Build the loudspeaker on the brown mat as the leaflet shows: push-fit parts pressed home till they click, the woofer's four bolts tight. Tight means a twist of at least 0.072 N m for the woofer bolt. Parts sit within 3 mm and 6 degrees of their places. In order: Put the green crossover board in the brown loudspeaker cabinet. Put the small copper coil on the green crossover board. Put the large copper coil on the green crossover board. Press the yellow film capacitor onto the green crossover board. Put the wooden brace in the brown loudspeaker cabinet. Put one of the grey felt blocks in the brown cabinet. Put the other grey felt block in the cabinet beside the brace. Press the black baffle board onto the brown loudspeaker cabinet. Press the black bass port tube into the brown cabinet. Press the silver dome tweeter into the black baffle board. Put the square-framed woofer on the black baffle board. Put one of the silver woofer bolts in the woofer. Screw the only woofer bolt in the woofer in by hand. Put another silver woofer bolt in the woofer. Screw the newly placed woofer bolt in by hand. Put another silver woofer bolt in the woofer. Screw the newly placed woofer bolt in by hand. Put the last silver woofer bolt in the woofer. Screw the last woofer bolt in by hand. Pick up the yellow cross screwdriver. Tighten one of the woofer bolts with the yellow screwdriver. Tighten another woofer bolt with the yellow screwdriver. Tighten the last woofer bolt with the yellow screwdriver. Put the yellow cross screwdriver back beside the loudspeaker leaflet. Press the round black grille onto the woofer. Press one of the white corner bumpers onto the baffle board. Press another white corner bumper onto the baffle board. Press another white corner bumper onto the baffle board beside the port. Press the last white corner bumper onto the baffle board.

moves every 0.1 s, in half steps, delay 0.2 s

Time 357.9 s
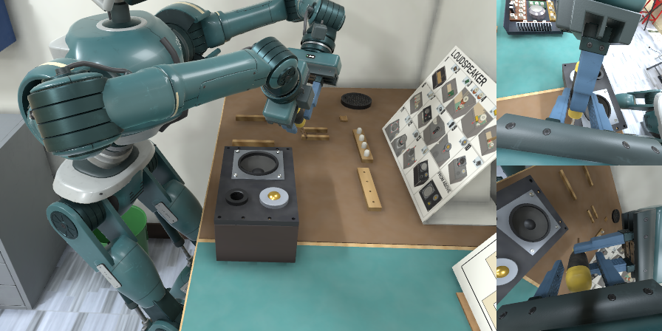C534 R526596439527574561530433568056e453553357 L525598441472571435408501540031e532571550

R473436442
R467440429493498503500
R460456419486498507500
R456478410478500510500
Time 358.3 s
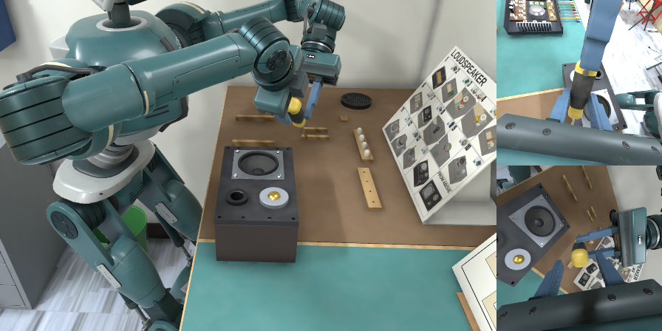C534 R520585427527575560530434569056e443553352 L525598441472571435408501540031e532571550

R451496404470500512500e454492491
R447508397465500514500e455490494
R445512396464500517500e460496494
R446512395464498517500e464500495
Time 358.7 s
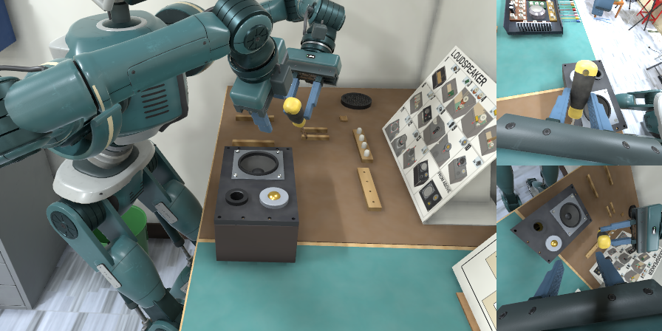C534 R510582406520588544535452580056e433552350 L525598441472571435408501540031e532571550

R445512393462500518500e466502494
R445512393462500518500e469504495
R446510395464500517500e469506495
R452508408469500514500e473506495
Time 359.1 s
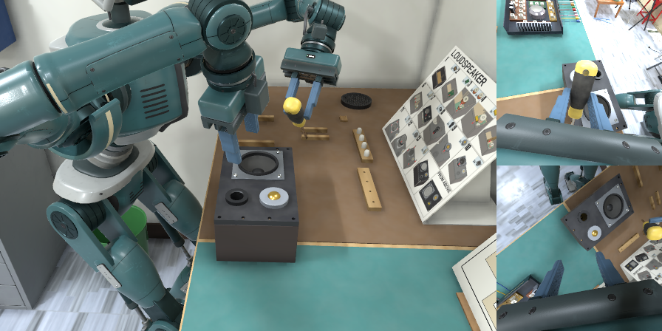C534 R498585384509598519540479589056e425553348 L525598441472571435408501540031e532571550

R462506429475500512500
R478504457484500508500
R492502482491500504500
hold
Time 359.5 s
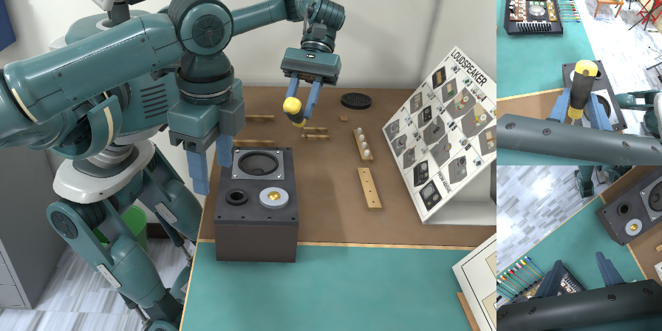C534 R489586368500600502541498591056e420554347 L525598441472571435408501540031e532571550

hold
L522518499508496498500
L545540497517492494500
L564560494524488491500
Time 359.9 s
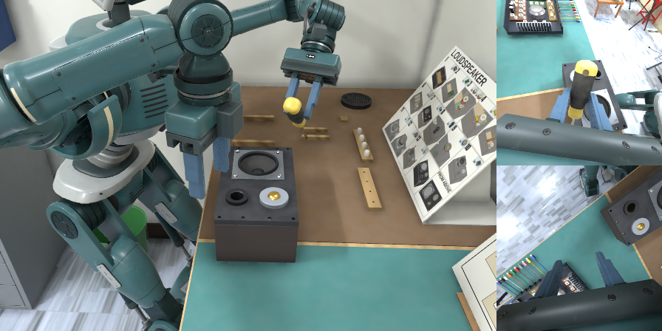C534 R489586368500600500541500591056e421554347 L528601441474574438408500538031e532571549

L577572495527486487500
L583576494529484486500
L584576496529484486500
L584576496528482485500
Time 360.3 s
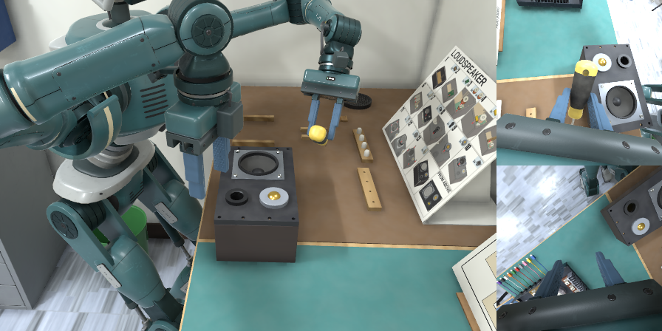C534 R489586368500600500541500591056e421554347 L543614440485585450405500530031e534571540

L586574495527482483500
L583574494527482483500e504500432
L586574495526482481500
L586572495526482479500
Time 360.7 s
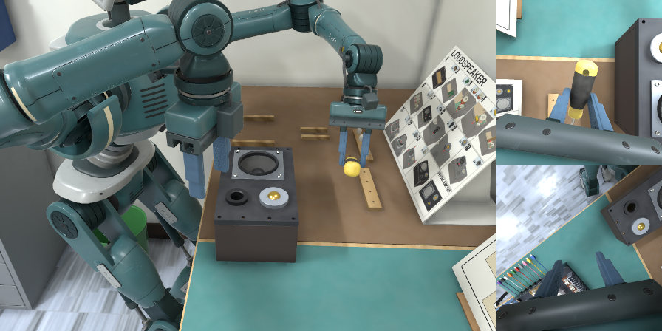C534 R489586368500600500541500591056e421554347 L561631439499595468402506518031e536572527

R500500500 L584572496526482479500
L583570494524482480500
L579568494522482481500
L563554497517486483500
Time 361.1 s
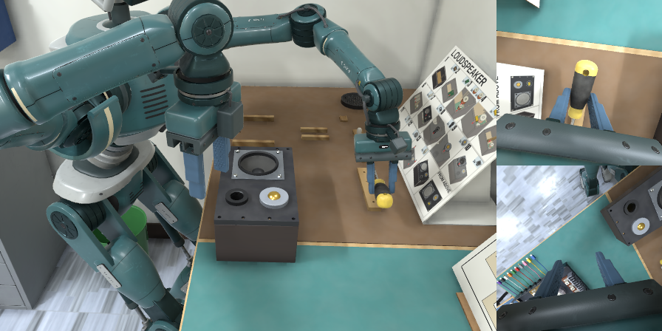C534 R489586368500600500541500591056e421554347 L579647438516598488402517507031e535577509

L545536497511490486500
L523518498
L508506498503498496500
hold
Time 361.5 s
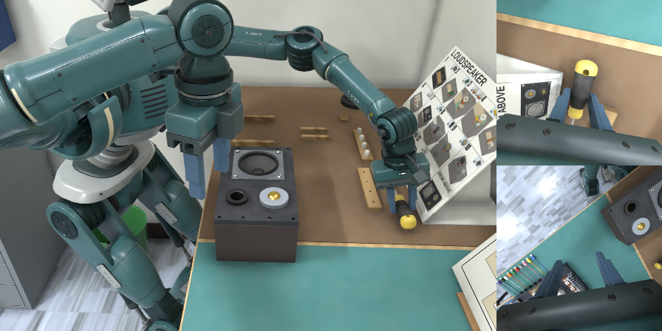C534 R489586368500600500541500591056e421554347 L590656438525597499403525502031e533585497

hold
hold
hold
L500500500500502500500
hold
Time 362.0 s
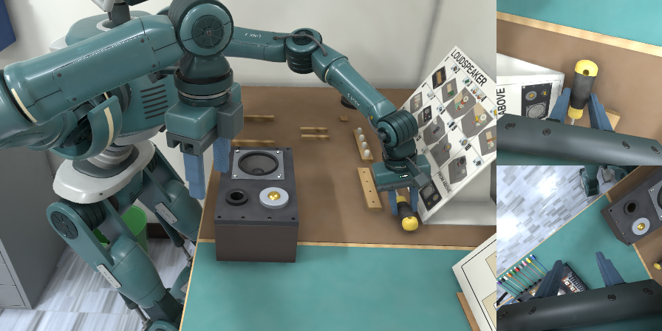C534 R489586368500600500541500591056e421554347 L590656438526597500403526501031e532585497

L498502501
L498504501
L500506500
L500506500
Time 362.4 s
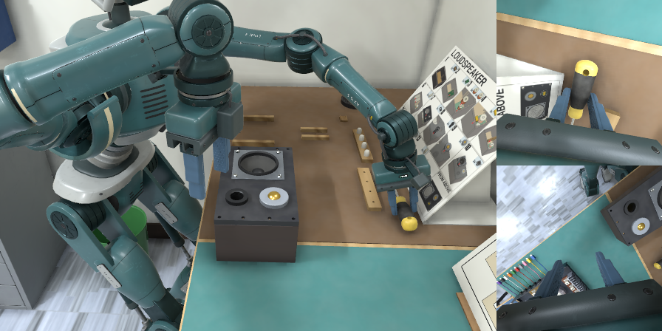C534 R489586368500600500541500591056e421554347 L589656438526597499403526502031e533585497

L499506498
L500506500
L500508500
L500512500
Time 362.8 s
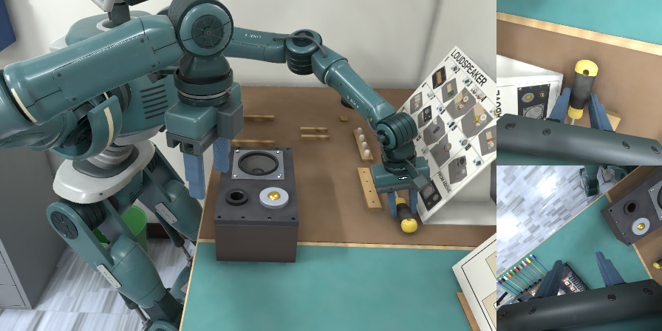C534 R489586368500600500541500591056e421554347 L590657438526597499403526502031e532586497

L500502500
hold
hold
hold
hold
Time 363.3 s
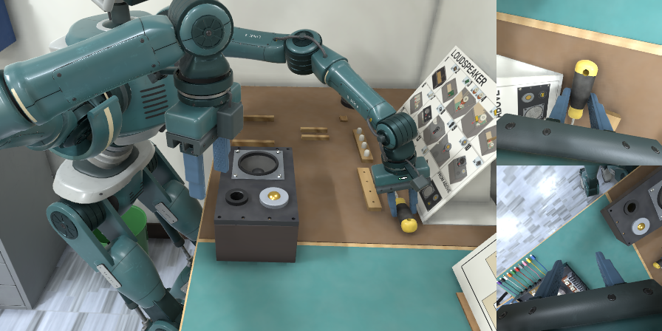C534 R489586368500600500541500591056e421554347 L590657438526597499403526502031e532586497

hold
L500502500500500500515
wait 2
L500498500
hold
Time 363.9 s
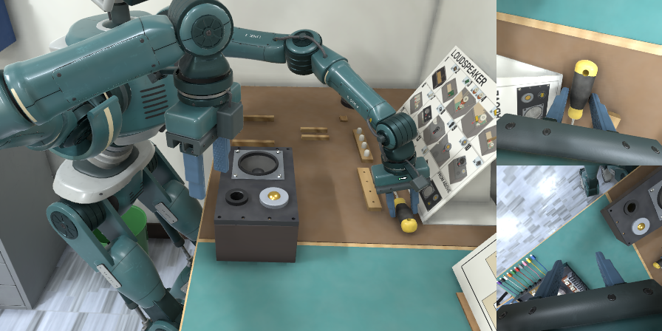C534 R489586368500600500541500591056e421554347 L590657438526597499403526502046e532586497

L500476500
L501450502
L500440524498500501500
L500452551499500503500
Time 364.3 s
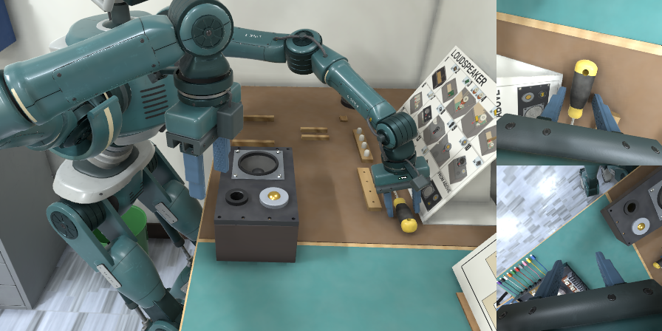C534 R489586368500600500541500591056e421554347 L590654438526597499403526502046e533583498

L502470581500500504500
L502488598501500506540
L500498608501500506540
L502498612501500506540
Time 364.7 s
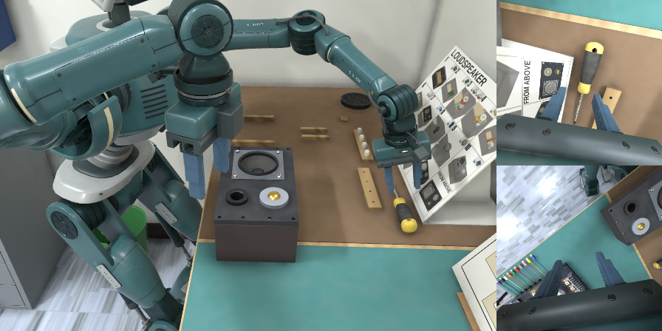C534 R489586368500600500541500591056e421554347 L590645451524597499403524502046e536575515

L502498612501500506540
L502500612501500506540
L502500612501500506536e483490587
L501498610501500506500
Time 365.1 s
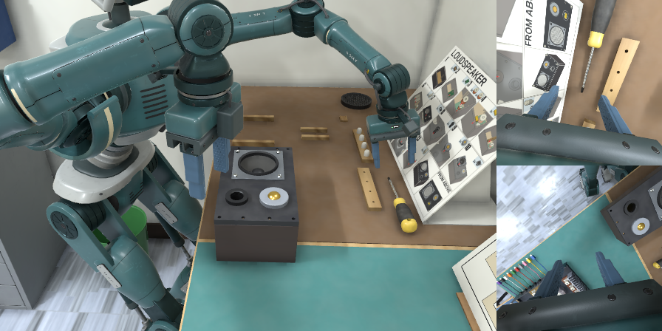C534 R489586368500600500541500591056e421554347 L589645475520598499402520502078e535573537

L500496608501500506500
L499498611502500508500
L501500610501500506500
L501500610501500506500
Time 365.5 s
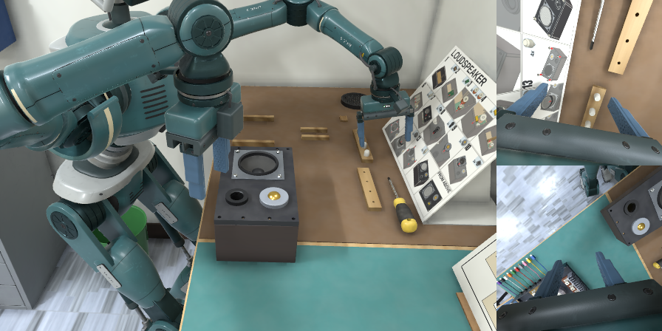C534 R489586368500600500541500591056e421555347 L589644499516599499401516502110e530573555

L501498610501498506500
L502498612501498506500
L503498609503500505500
L501498610503500505500e472504540
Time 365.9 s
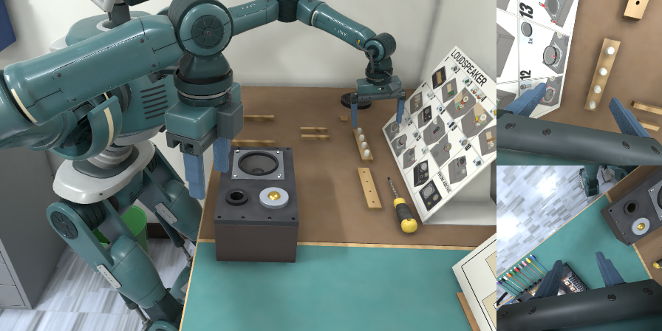C534 R489586368500600500541500591056e421555347 L589644526510599499401510502110e523576569

L501498610500500504500e471504538
L501498610501500506500
L501498610501500506500
L500498608501500506500
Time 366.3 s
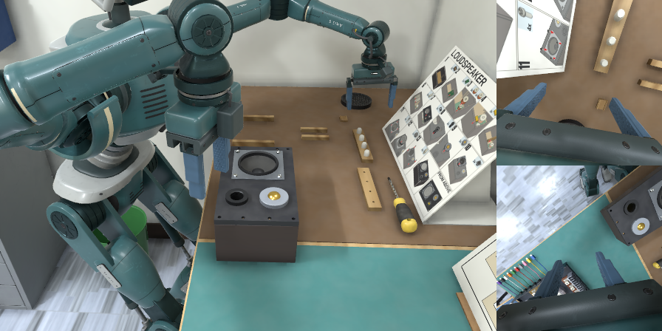C534 R489586368500600500541500591056e421554347 L589644550506600499400506502110e517577577

L501498610
L501500606502500504500
L501500588503500505500
L500498562
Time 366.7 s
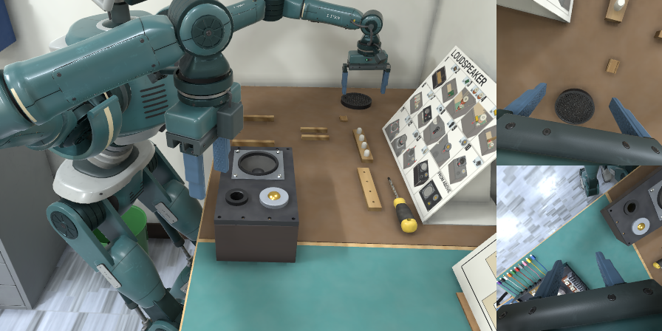C534 R489586368500600500541500591056e421554347 L589643574503600499400503502110e513580581

L502498532501500502500
L500500513
hold
hold
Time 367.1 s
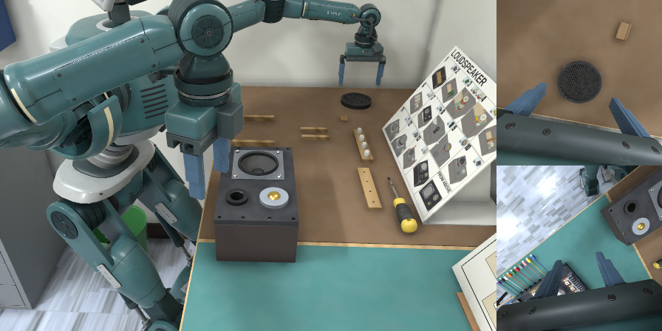C534 R489586368500600500541500591056e421554347 L589643583500600499400500503110e514580580

L499522498
L499544498
L501556497
L501556497502498499500
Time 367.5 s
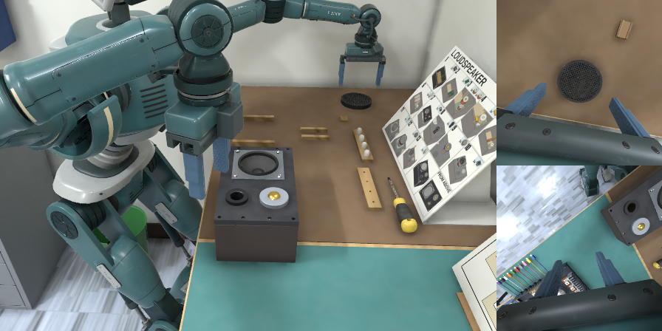C534 R489586368500600500541500591056e421554347 L589648582500600500400500502110e514582580

L499548498
L499538498e504506494
L500520500e506500495
hold
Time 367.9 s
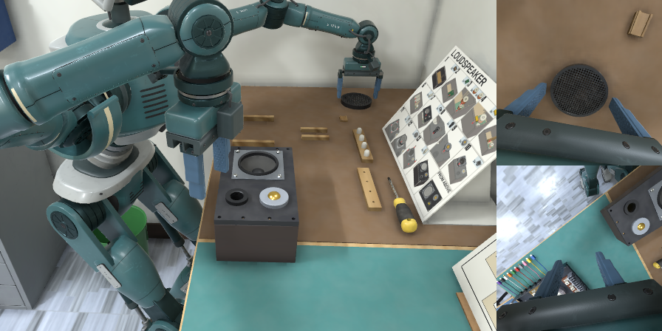C534 R489586368500600500541500591056e421554347 L589657582501600501400500502110e516585578

hold
hold
L500500500499500498460
L500500500499500498460
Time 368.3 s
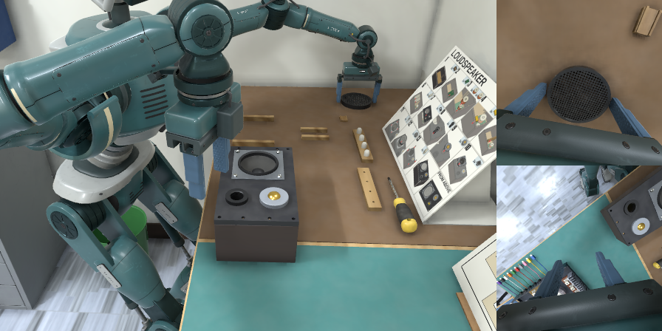C534 R489586368500600500541500591056e421554347 L589659582501600500400501502110e516584578

L500498500500500500460
L502500499500500500490
L501496497500502500490
L496476495500500500490
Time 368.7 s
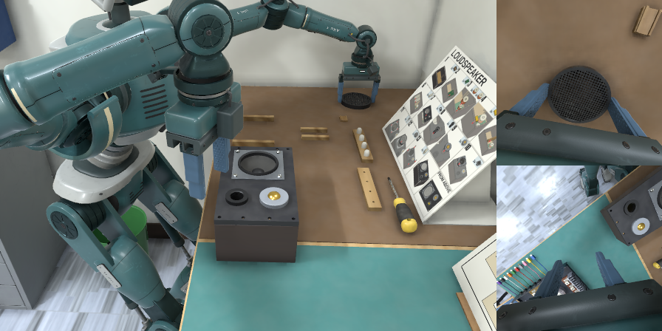C534 R489586368500600500541500591056e421554347 L589659582501600500400501502100e516584578

L491456486500500500500
L474458459
L456470430
L447476415
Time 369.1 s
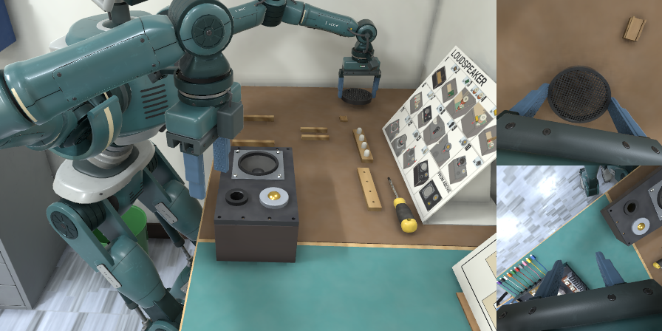C534 R489586368500600500541500591056e421554347 L585651576502600500400502502100e512582582

L445478411
L444478409
L446478408
L445478411
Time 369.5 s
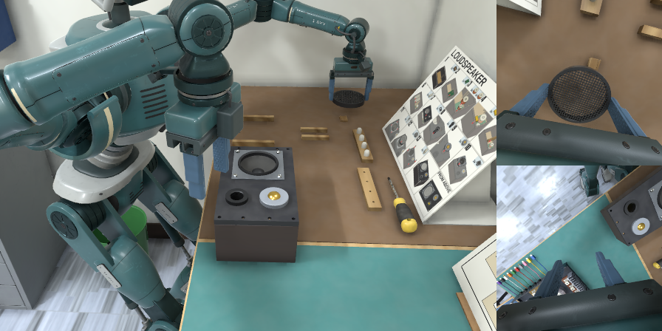C534 R489586368500600500541500591056e421554347 L575647559502600501400502502100e506582587

L445478411e503488496
L445480411e509484491
L446480408e516482486
L444480409499500503500
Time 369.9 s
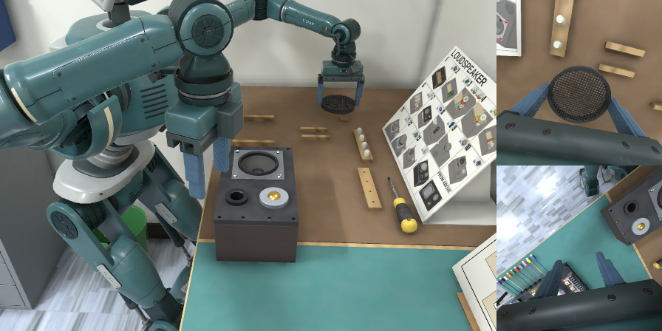C534 R489586368500600500541500591056e421554347 L562642537502600501400502502100e506580587

L444478409
L444478409
L444478409
L445478411
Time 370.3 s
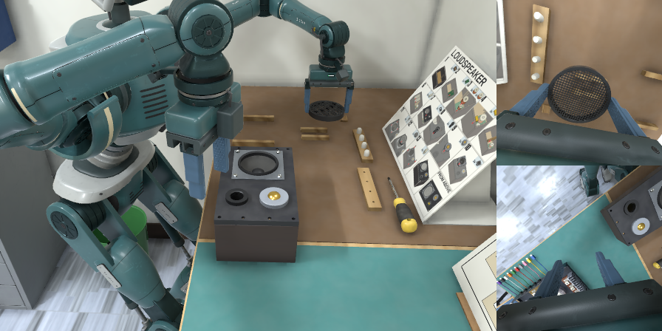C534 R489586368500600500541500591056e421554347 L551637519501600501400501502100e511576582

L448478412e538466449
L447478410e539462442
L447478410e538462436
L445480411e537464428
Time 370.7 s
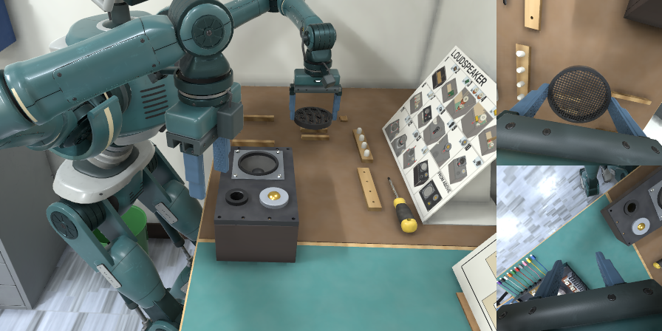C534 R489586368500600500541500591056e421554347 L540632499501600501400501502100e520569571

L445478411e534466422
L445478411498500501500e529466416
L447478410e523466412
L447478410e518470407
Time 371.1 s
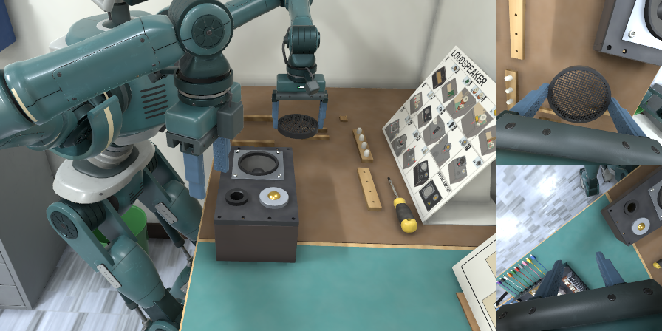C534 R489586368500600500541500591056e421554347 L528628480501600501400501502100e527561553

L447478410e512472404
L446478413e505474403
L448478412e499476403
L449484415e493482406
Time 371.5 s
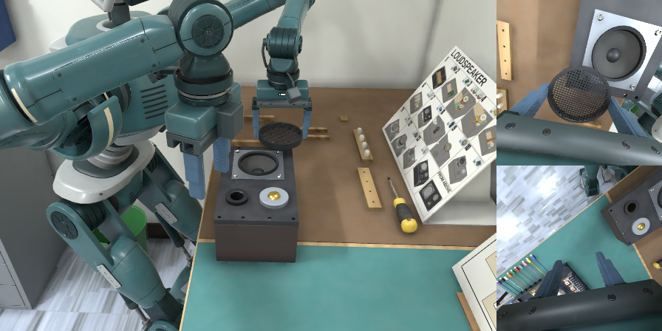C534 R489586368500600500541500591056e421554347 L516623460501600500400501502100e530554532

L455496428e490490418
L473516457e496502449
L491532485
L499524498
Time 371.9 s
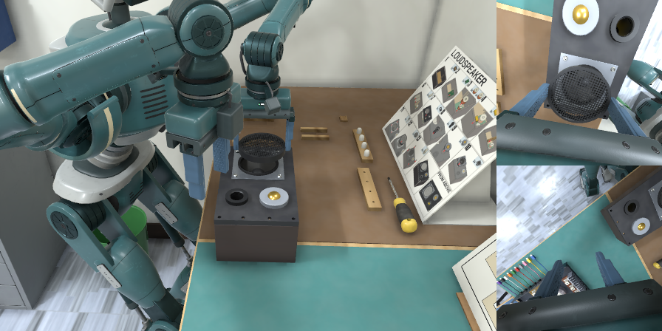C534 R489586368500600500541500591056e421554347 L507622445501600500400501502100e529552515

hold
L500500500
hold
L501502502
L498506505
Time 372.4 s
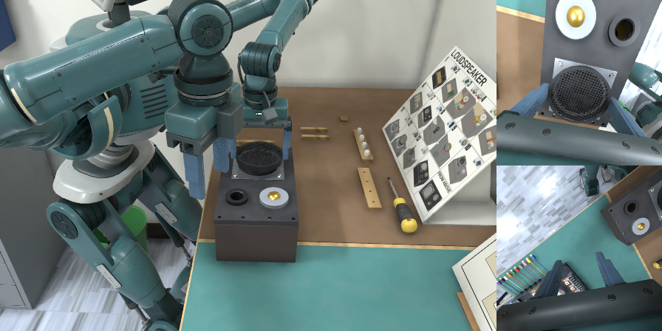C534 R489586368500600500541500591056e421554347 L507626445501600500400501502100e529553514

L495510509
L496508506
hold
hold
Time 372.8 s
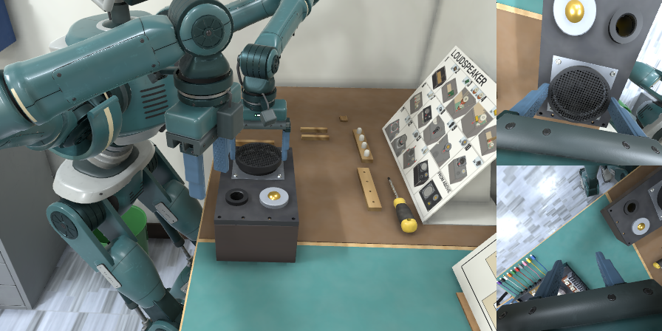C534 R489586368500600500541500591056e421554347 L507627446501600500400501502100e530554515

hold
L500500500
hold
L500502500498498501500
hold
L500504500
L500506500
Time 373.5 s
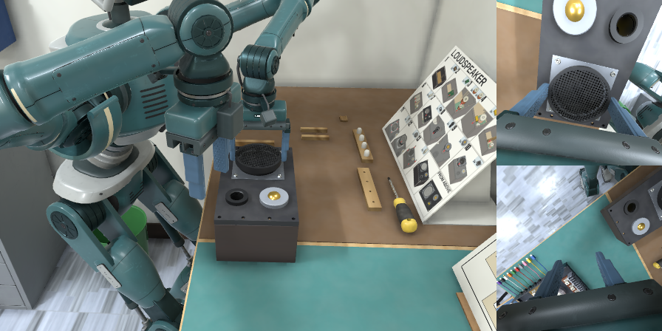C534 R489586368500600500541500591056e421554347 L507628446501600499400501501100e530554515

L500508500
L500508500
L498508501
L500508500
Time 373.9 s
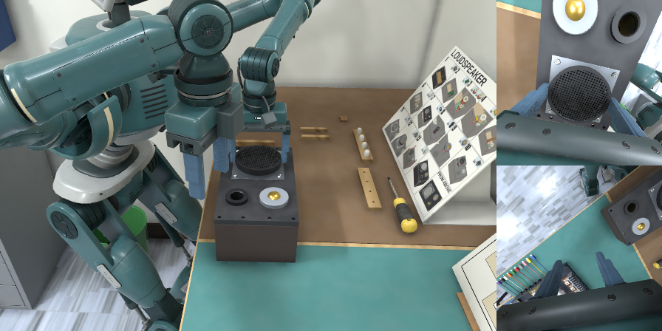C534 R489586368500600500541500591056e421554347 L507629446501600499400501501100e530555515

L500508500
L500512500
hold
L500500500
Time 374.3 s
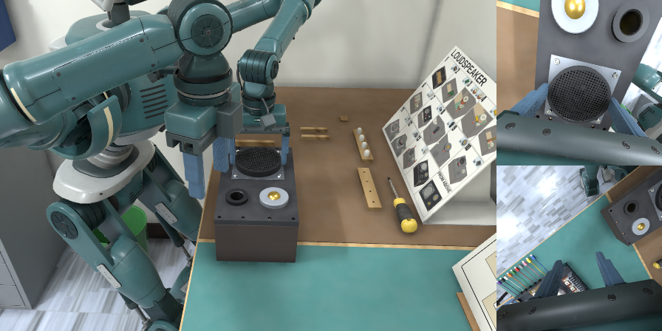C534 R489586368500600500541500591056e421554347 L507630446501600499400501501100e530555515

hold
hold
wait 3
L499500498501502502514
hold
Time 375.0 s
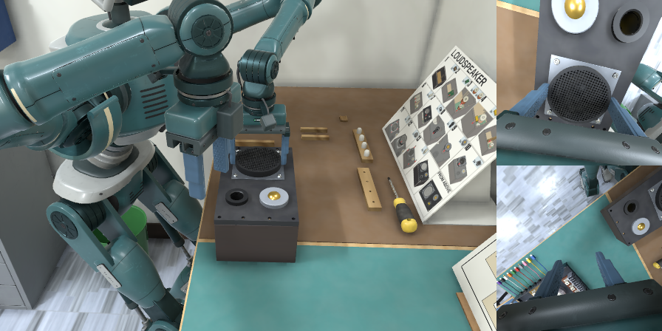C534 R489586368500600500541500591056e421554347 L507630446501600499400501501100e530555515

L500500500
hold
L500490500
L500464500
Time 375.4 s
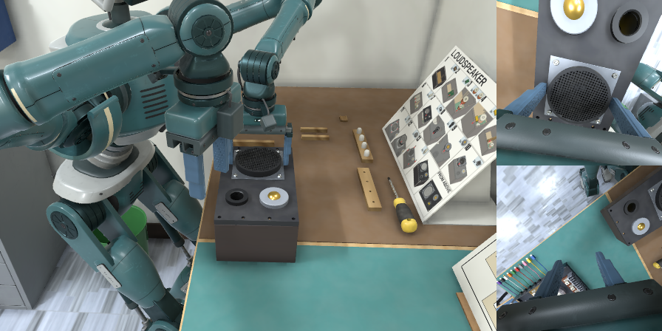C534 R489586368500600500541500591056e421554347 L507630446500600499400500502110e530555515

L510448507
L532454520500502500500
L555476536500506500460
L574500549500508500460
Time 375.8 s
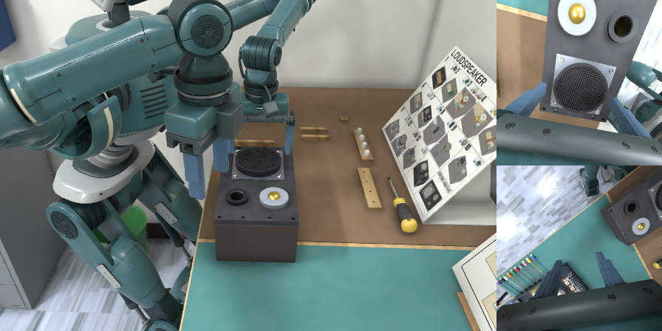C534 R489586368500600500541500591056e421554347 L511620449500600499400500503110e530553519

L584518558502508499460
L591524561502508499460
L590524560500510500460e502526565
L590524560500510500460
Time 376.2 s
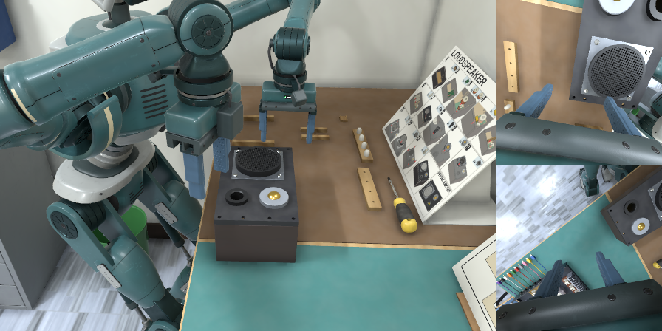C534 R489586368500600500541500591056e421554347 L527623460500600499400500508081e532558534

L590524560502508499460
L591524561502508499465
L591524561500510500500
L590524560500510500500
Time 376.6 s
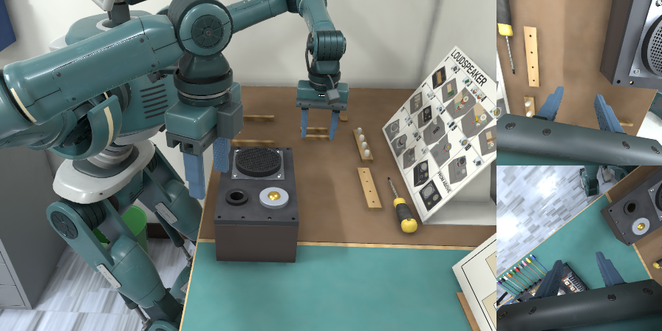C534 R489586368500600500541500591056e421554347 L547629474500600500401500515045e531565546

L590524560501508497500
L590524560501508497500e497514517
L587524559500510500500
L584526556500510500500
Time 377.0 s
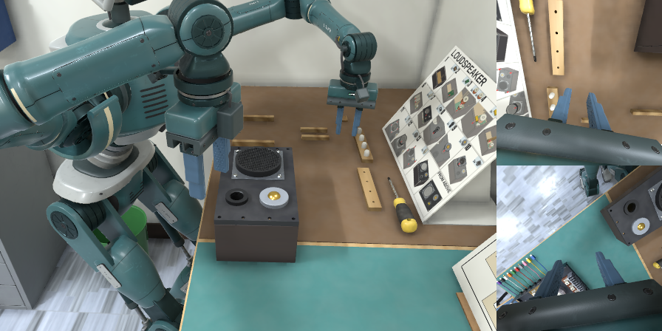C534 R489586368500600500541500591056e421554347 L566634487500600500402500522028e531570552

L568532546
L537540522501504497500
L511538506
L502522499
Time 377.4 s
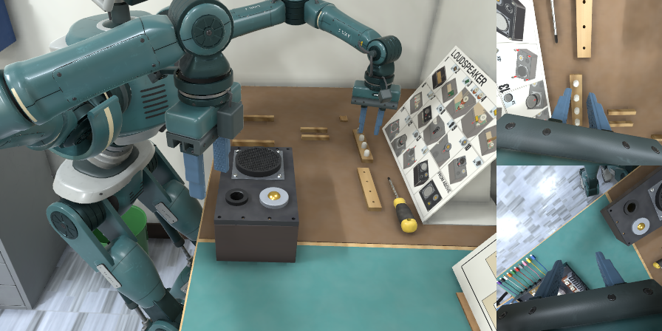C534 R489586368500600500541500591056e421554347 L580641497499600500404499527028e531574552

hold
hold
L499516498
L500532500498498501500
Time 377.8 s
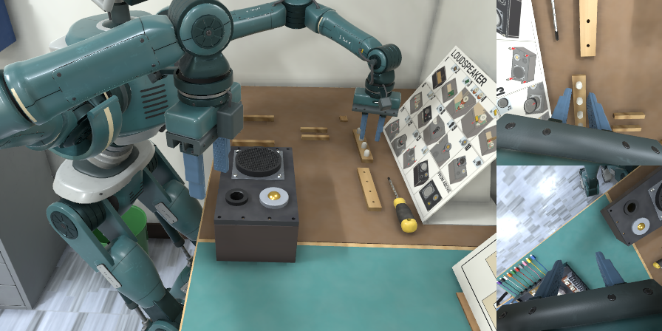C534 R489586368500600500541500591056e421554347 L580644497500600500404500527028e532576552

L500542500
L501540502
L500536500
L500528500
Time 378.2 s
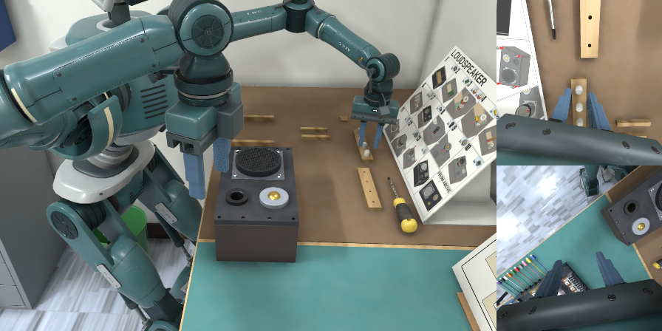C534 R489586368500600500541500591056e421554347 L580653497500600500404500527028e532579552

L500516500
hold
hold
L500500500
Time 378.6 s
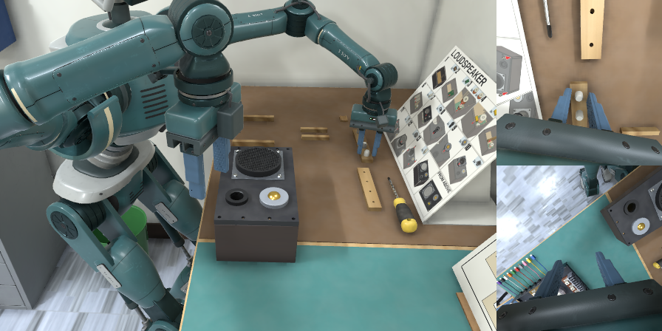C534 R489586368500600500541500591056e421554347 L580656497500600500404500527028e533581551

L500500500500500500472
hold
hold
hold
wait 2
